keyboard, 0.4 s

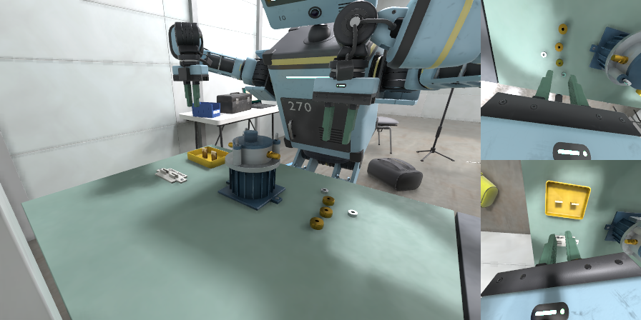R -165 89 780, 0 100 0, 92 0 -39, 18. L 209 127 466, -1 100 0, -76 -1 65, 31. Base. Camera 311, 0 36 93, 100 1 0

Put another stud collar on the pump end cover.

L> d38 f75 s22
